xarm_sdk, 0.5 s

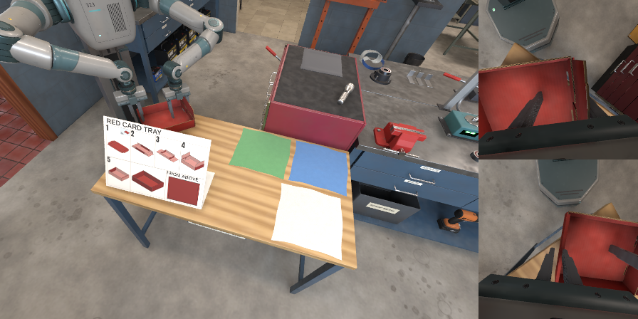R 520 -136 868, 0 1 -100, 23 97 1, 20. L 551 79 815, 1 1 -100, 23 97 2, 80. Base. Camera 1441 -411 1650, -41 48 -78, 69 72 8
right.set_servo_cartesian([520.4, -136.0, 867.7, 179.3, 0.1, 166.7])
right.set_gripper_position(132)
left.set_servo_cartesian([551.2, 78.9, 815.5, 179.1, 0.2, 166.5])
left.set_gripper_position(531)
base.move(0.0, 0.0, 0.0)

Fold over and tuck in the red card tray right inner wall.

right.set_servo_cartesian([520.4, -136.5, 860.6, 179.7, -0.1, 166.7])
right.set_gripper_position(134)
left.set_servo_cartesian([557.1, 85.8, 843.9, 191.9, -0.1, 165.9])
left.set_gripper_position(530)
base.move(-0.1, 0.1, 0.0)
